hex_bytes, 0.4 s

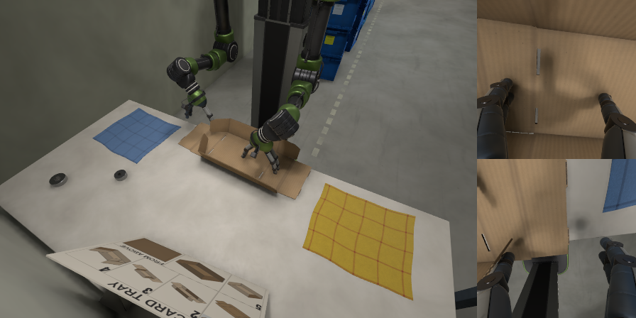R -187 648 810, 0 100 0, -86 0 52, 126, tips 0 -75 145, 12 74 146, -12 74 147. L 74 677 570, 0 100 -1, -86 0 51, 126, tips 0 75 145, 12 -74 147, -12 -74 147. Base. Camera 693, -1 76 66, 100 2 0

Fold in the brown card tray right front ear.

8ED6B27B880080080000C800800800800800800800800800800800800800800800127800800800800800800800800800800800800
